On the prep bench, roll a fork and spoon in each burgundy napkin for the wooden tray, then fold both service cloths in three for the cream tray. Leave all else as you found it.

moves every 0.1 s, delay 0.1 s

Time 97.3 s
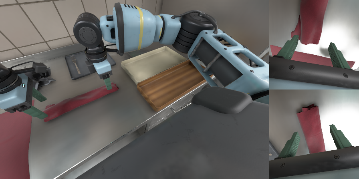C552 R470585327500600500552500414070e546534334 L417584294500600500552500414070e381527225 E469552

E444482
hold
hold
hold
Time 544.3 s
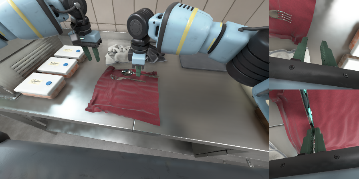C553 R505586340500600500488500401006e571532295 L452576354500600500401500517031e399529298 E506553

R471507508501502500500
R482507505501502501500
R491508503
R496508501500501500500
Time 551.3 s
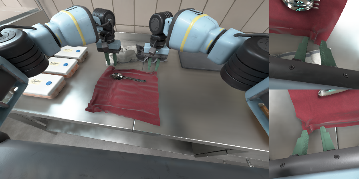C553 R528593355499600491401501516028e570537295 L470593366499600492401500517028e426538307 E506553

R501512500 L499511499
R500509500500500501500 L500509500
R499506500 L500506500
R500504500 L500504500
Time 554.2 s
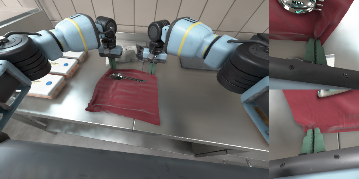C553 R527599355499600492401501516003e570539295 L471599365499600492401500516002e426541307 E506553

hold
hold
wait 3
R500500500502500500500 L501499500501500500500
R500496500504500500500 L501496500503500499500
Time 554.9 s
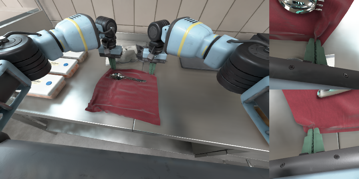C553 R527599355499600492401501516002e569539295 L471599365499600492401500516002e426541307 E506553

R500493500505500500500 L500492500505500499500
R499491499506500499500 L499490499506500499500
R499490498507500499500 L499490499507500499500
R500490497507500499500 L500490498508500499500
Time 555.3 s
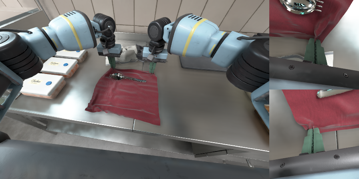C553 R527596355500600501401500516002e574537295 L471595365500600500401500516002e421539306 E506553

R500488496508500499500 L500488496508500499500
R499488495508499499500e514485496 L499487495509500498500e481489494
R499487494509500499500 L498486493510500498500
R499488492510500498500 L498486492510500498500
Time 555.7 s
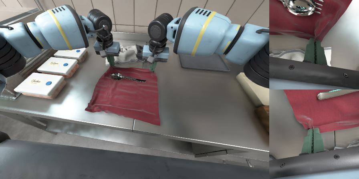C553 R527591353502599513401500516002e580532293 L471590363502599514401500517002e413535304 E506553

R499491491511500498500 L498489491510499498500
R499493491511500499500 L498492490511499498500
R498494489512500498500 L498494488513500498500
R498496488513500498500 L498494487514500498500
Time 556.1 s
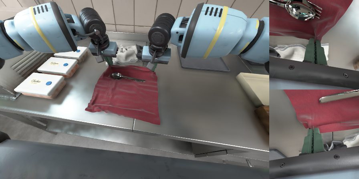C553 R526587349505595530401500516002e587527291 L470586358505595530401500516002e403532300 E506553

R498497488513500498500 L498495486513500498500
R498499488513500498500 L498498486513500498500
R498502488513500498500e504493497 L497501487513500498500
R499505487513500498500 L497504487513500498500
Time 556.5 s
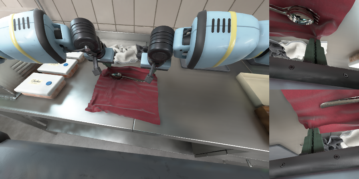C553 R525586344508587549401500516002e591523289 L469584352508587549401500516002e394532295 E506553

R499508488512500498500 L498505487513500498500
R499510490512500498500 L499506489512500498500
R499509493511500498500 L498507492510500499500
R499509494509500498500 L498507493509500499500
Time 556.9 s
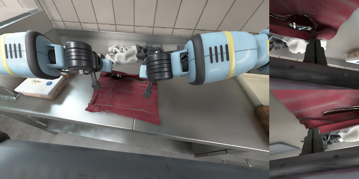C553 R525589339510575565401500516002e591524289 L468587347511576565401500516002e388536292 E506553

R499509495507500499500 L499507494508500499500
R499509497507500499500e494504503 L499507495507500499500
R499509498506500499500e493503503 L500507497506500499500e498505499
R500507498505500499500 L500506498505499499500
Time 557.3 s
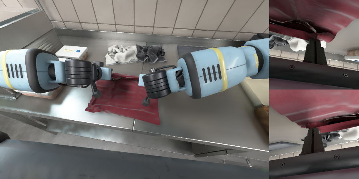C553 R524593337512567573401500516002e589526290 L467590344512567573401500517002e386540290 E506553

R500504499
L500501499501500500500
hold
hold
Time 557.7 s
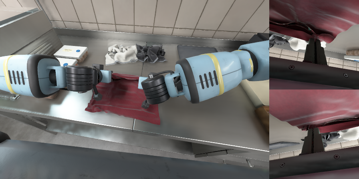C553 R524594337512564575401500516002e587527290 L467590344512564576401500516002e386540290 E506553

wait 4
R500501498501500500500 L499501498501500500500
R500501497 L499503496
R500501496502500500500 L499504494501500500500
R499501496 L499504493502500500500
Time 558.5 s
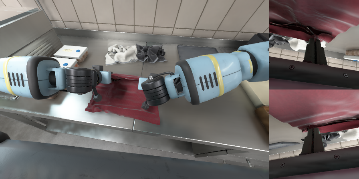C553 R524594336512564576401500516002e587527291 L467591343512564576401500516002e385541290 E506553

R499502497502500500500 L499505494
R500501497 L499505495501500500500
R500501498
hold
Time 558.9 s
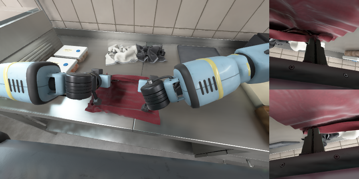C553 R524595335512562578401500516002e587528291 L467593340513562578401500516002e385543289 E506553

hold
hold
hold
hold
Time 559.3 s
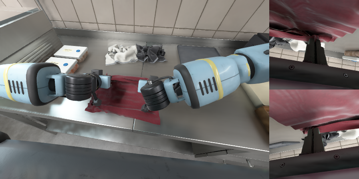C553 R524595335512562578401500516002e587528291 L467593340513562578401500516002e384543289 E506553

R500500500500500500510 L500500500500500500510
R500499500500500500506 L500500500500500500506
R500499499500500500508 L500500499
L500499499500500500506
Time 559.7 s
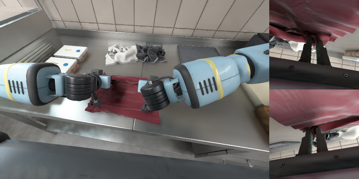C553 R524595335512562578401500516005e587528291 L467593340513562578401500516007e384543289 E506553

R500499499500500500514 L500499499500500500514
R500499498 L499498498
R500498498 L499498498
R500498497 L500498497
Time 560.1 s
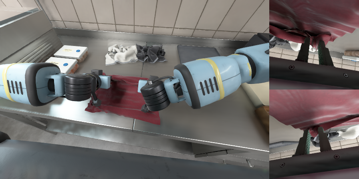C553 R524594334512562578401500516020e587528291 L467592339513562578401500516020e384543289 E506553

R499497496 L500497496
R499495495 L499495495
R499492493500500499503 L499492493
R499489491500500499503e498490499 L499488491e499498498
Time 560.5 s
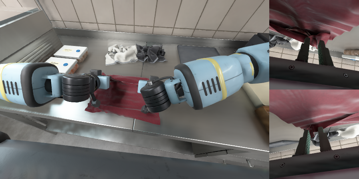C553 R523593333512562578401500516020e587527291 L466591338513562578401500516020e384542288 E506553

R498487490500500500500e498489498 L499487491e496494497
R499492494 L498492494e498493498
R500498499
hold
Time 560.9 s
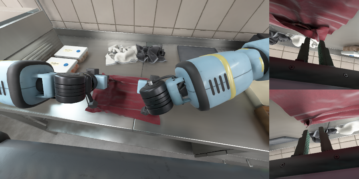C553 R523589329512562578401500516023e586524290 L466586335513562578401500516020e383540287 E506553

hold
hold
hold
R500497492496500501500 L499498493496500500503
R499493484491500501500 L496495486491500501504
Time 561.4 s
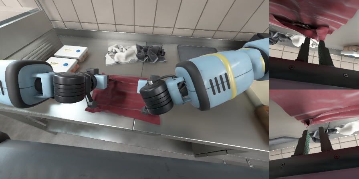C553 R523588329513562578401500516023e586524290 L466586334513562578401500516020e382540287 E506553

R499491478487500502500 L495492480487500502500
R499492475485500502503e508488494 L494492477485500503500
R499493472484500502500 L494495475483500503500
R498495469482500502500e504496496 L493497473482500503504e497485495
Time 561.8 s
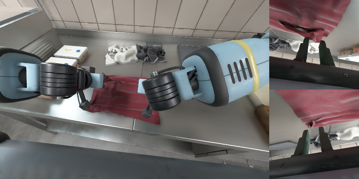C553 R522585320510575565401500516026e590520288 L464583326511575566401500516024e381535285 E506553

R498498467481500503500e508499497 L493499471482500503500
R499501465481500503504 L493502470481500503500
R499504465482500503500 L494505470481500503500
R498506466482500502500 L494508471482500503503
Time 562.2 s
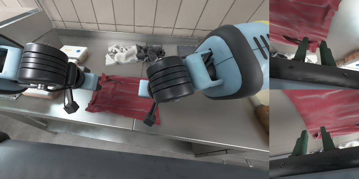C553 R521584305507590542401500516030e593520287 L460583314507590543401500516028e380530284 E506553

R498507467483500502500 L495508473483500503500
R498507469485500502500 L495509475485500502500
R499508473487500502500e502506500 L496509479487500502500
R499507479490500502503e502506500 L497509483489500502500e501503502
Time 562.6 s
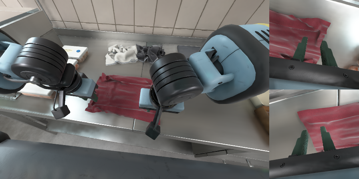C553 R520587291503598518401500516030e595524287 L458586301503598519401500516031e379530283 E506553

R499504488494500501500 L499505490494500501500
hold
hold
hold
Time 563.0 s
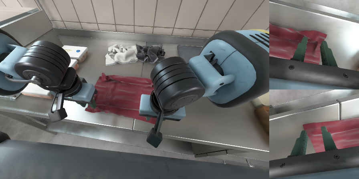C553 R520589285501600509401500516033e595525287 L457588297502600509401500516031e379531284 E506553

hold
hold
R500504501 L499504500
R500509501 L499509500
R500512501 L500512500
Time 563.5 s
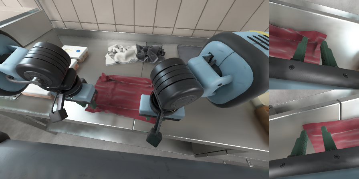C553 R520590285501600509401500516033e595525287 L457590297502600509401500516031e379531284 E506553

R499513502 L500513500
R499514502 L500514499
R499513502 L500514499
R500512501 L500512500
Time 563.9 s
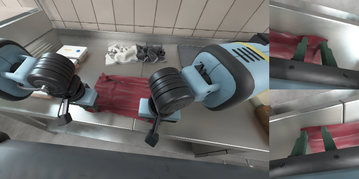C553 R520595285502600509401500516033e595529288 L457595296502600509401500516031e379534284 E506553

R500510501 L500509500
R500505500 L500505500
R500502500500500500497
R500502500500500500496
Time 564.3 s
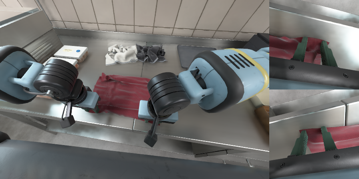C553 R520599286502600509401500516033e594532289 L457599296502600509401500516031e379537284 E506553

hold
R499502500500500500503
hold
hold
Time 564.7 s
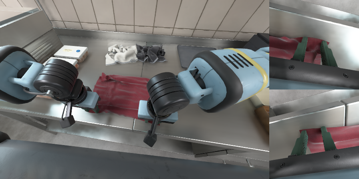C553 R520599286502600509401501516033e594532289 L457599296502600509401500516031e379537284 E506553

hold
R499502500500500501495 L501501500500500500496
R498502500500500501490 L502501500500500500490
R498502501 L503501500
R498502501500500500496 L502501500500500500497
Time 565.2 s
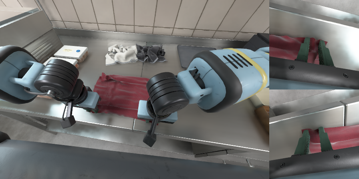C553 R519599286502600508401500516023e594532289 L458599296502600509401500516021e380537285 E506553

R498502501 L502501500
R497502501500500500495 L502501500500500500495
L503501500
R498502500500500501496 L502501500500500500496
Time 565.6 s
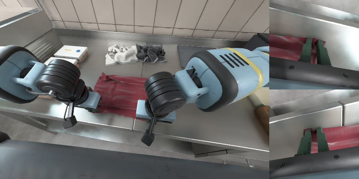C553 R518599286502600508401501516014e593532290 L458599296501600509401500516014e381537286 E506553

R497502500 L502501500
R497502501500500500497 L502501500500500500497
R498502501 L502501500
R498502500500500500495 L502501500500500500495
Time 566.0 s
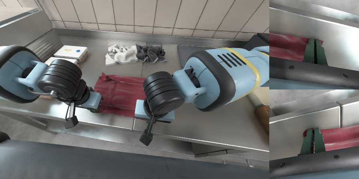C553 R517599286502600508401501516005e592532290 L459599296501600509401500516003e382537287 E506553

R498502500 L503501500
R498502500 L503501500
hold
hold
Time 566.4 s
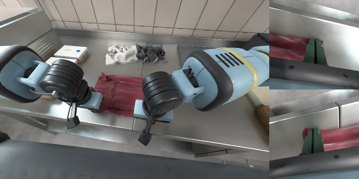C553 R517599286502600508401501516002e591532290 L460599296501600509401500516002e383536287 E506553

hold
R500494500 L500493500
R500485500 L500485500e498488498
R500478500 L500479500
R500475500 L500477499
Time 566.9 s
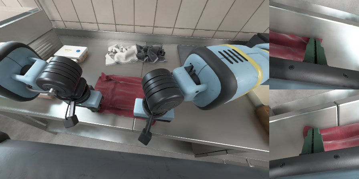C553 R516597286502600508401501516002e591530290 L461597296501600509401500516002e383534287 E506553

R500474500 L500475499
R500471500 L500472500
R500470500e501479494 L500471500499500500500
R500470500e501480494 L500471500e500485497
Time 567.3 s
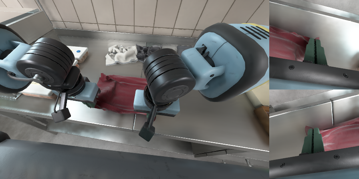C553 R516586287502600508401500516002e592524288 L461587296501600509401500516002e383529286 E506553

R500470500 L500472500499500500500e501482496
R500472501 L500473501
R500475501499500500500 L500476501499500500500
R500477501 L500477501
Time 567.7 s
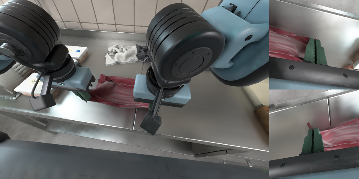C553 R516571287501600508401500516002e592516286 L461572296501600508401500516002e383522284 E506553

R500480501 L500481501
R501484501 L500485500
R500491501 L500492500499500500500
R500498500499500500500
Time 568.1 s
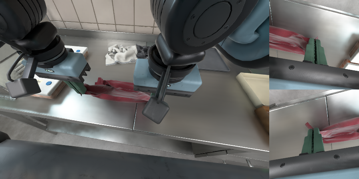C553 R516562287501600507401500516002e592512284 L461564296502600508401500516002e383519284 E506553

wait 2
L500500500
hold
R500500500
R500498497 L499498497
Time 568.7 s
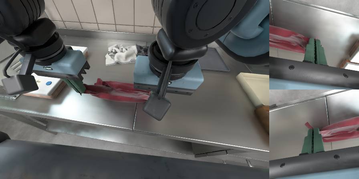C553 R516561287501600507401500516002e592512284 L461562296502600507401501516002e383519284 E506553

R499496491 L498496491
R498493487 L498494488
R498492487499500500500 L498493488499500501500
R498492490 L498493490
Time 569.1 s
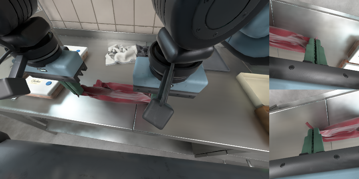C553 R516560284501600507401500516002e592510284 L460561294502600507401501516002e383518283 E506553

R499492493499500500500 L499492493499500500500
R500491499499500500500 L500491498499500500500
R501492505 L501492503
R502492512499500500500 L502493510499500500500e504495501
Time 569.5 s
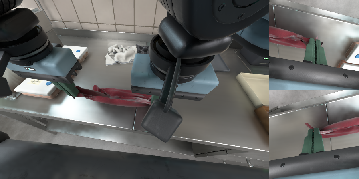C553 R516555281501600505401500516002e591508283 L460557290501600505401500516002e383516282 E506553

R503492519499500500500 L503492517498500500500
R503494523499500500500 L503493520
R503495524499500501500 L503495520499500500500
R503495523499500501500e502502500 L503496521
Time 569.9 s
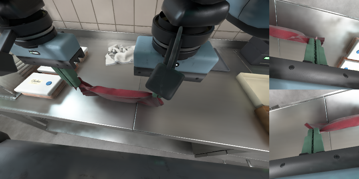C553 R517552288501600504401500516002e592509283 L461554297501600503401500516002e385515284 E506553

R503495523499500500500 L504496522499500501500
R503496523499500500500 L504497521
R503497522499500500500 L503498521499500500500
R503497520499500500500 L503498520499500500500e507499505
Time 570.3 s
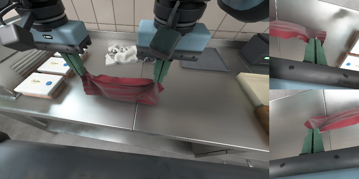C553 R518550298500600501401500516002e592510284 L462552306500600501401500516002e389515287 E506553

R503498518499500500500 L503499517499500500500e507497504
R502499512 L502499511
L501500505
L500500501
